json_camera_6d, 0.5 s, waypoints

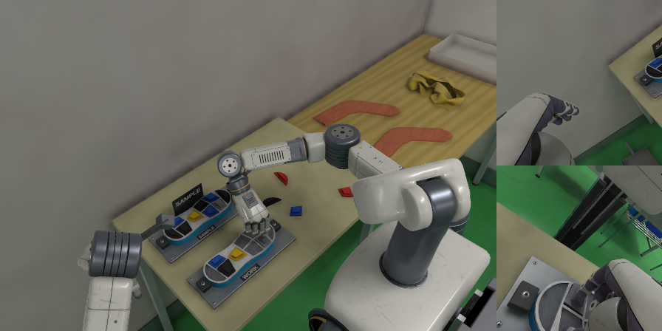R 29 187 1183, 4 74 68, 59 53 -61, 20, tips 15 23 125, 14 74 126, 6 43 74, -10 40 66, -22 39 60. L -256 219 799, 4 73 69, 69 48 -54, 96, tips 15 12 123, 21 -106 124, 4 -106 125, -13 -107 122, -28 -104 102. Camera 1010, -4 -73 -68
{"right": {"position": [0.029, 0.187, 1.183], "rotation": [0.804, -0.426, 0.415, 0.593, 0.527, -0.609], "gripper": 0.020, "thumb": [0.015, 0.023, 0.125], "index": [0.014, 0.074, 0.126], "middle": [0.006, 0.043, 0.074], "ring": [-0.010, 0.040, 0.066], "little": [-0.022, 0.039, 0.060]}, "left": {"position": [-0.256, 0.219, 0.799], "rotation": [0.724, -0.491, 0.484, 0.689, 0.479, -0.544], "gripper": 0.096, "thumb": [0.015, 0.012, 0.123], "index": [0.021, -0.106, 0.124], "middle": [0.004, -0.106, 0.125], "ring": [-0.013, -0.107, 0.122], "little": [-0.028, -0.104, 0.102]}}

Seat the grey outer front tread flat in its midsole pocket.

{"right": {"position": [0.030, 0.195, 1.187], "rotation": [0.804, -0.429, 0.412, 0.594, 0.534, -0.601], "gripper": 0.021, "thumb": [0.015, 0.023, 0.125], "index": [0.015, 0.075, 0.126], "middle": [0.006, 0.043, 0.074], "ring": [-0.010, 0.041, 0.066], "little": [-0.021, 0.039, 0.059]}, "left": {"position": [-0.257, 0.219, 0.800], "rotation": [0.724, -0.491, 0.484, 0.689, 0.478, -0.545], "gripper": 0.096, "thumb": [0.015, 0.012, 0.123], "index": [0.021, -0.106, 0.124], "middle": [0.004, -0.106, 0.125], "ring": [-0.013, -0.107, 0.122], "little": [-0.028, -0.104, 0.102]}}
